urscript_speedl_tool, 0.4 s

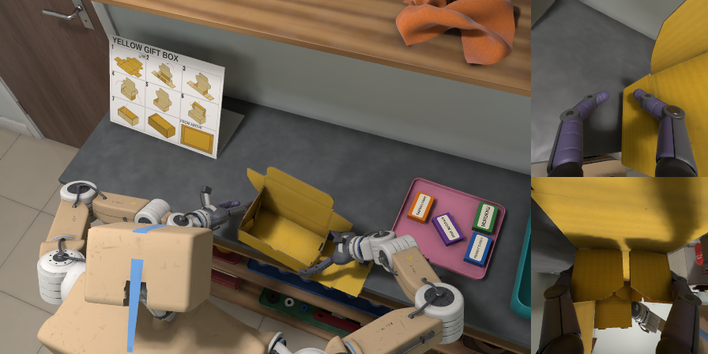R -26 1361 671, -75 58 32, -40 -1 -92, 122, tips 0 -66 148, 0 73 144. L -216 1313 795, 59 54 60, 81 -46 -37, 36, tips 0 29 148, 0 -23 147. Base. Camera 1397, -9 83 56, 99 11 0

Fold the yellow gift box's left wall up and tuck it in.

speedl(in_tool([0.000, 0.001, 0.003, 0.00, 0.00, 0.00]), a=5) # right
rq_move(40) # right
set_thumb([0.000, 0.000, -0.002]) # right
set_index([0.000, 0.004, -0.001]) # right
speedl(in_tool([0.001, -0.002, 0.000, 0.00, 0.00, 0.00]), a=5) # left
rq_move(168) # left
set_thumb([0.000, -0.007, -0.003]) # left
set_index([0.000, 0.000, 0.000]) # left
set_base([0.000, 0.000, 0.000])
